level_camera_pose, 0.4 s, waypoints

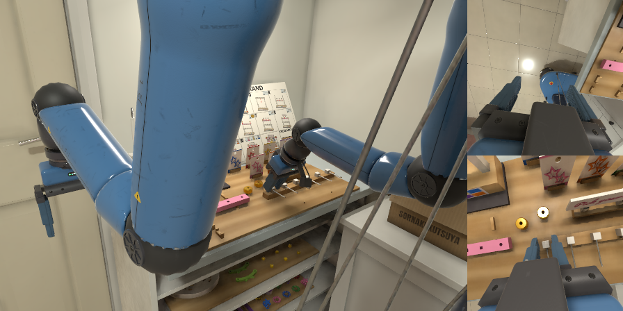R 126 435 854, -28 87 41, 82 0 57, 27. L -287 351 527, 0 100 0, 82 0 57, 94. Base. Camera 483, 1 37 93, 100 -2 0
R531609463472587541582500557027 L428588382500600500582500557094 B500500500

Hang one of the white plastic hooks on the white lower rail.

R531610464472587541583500556000
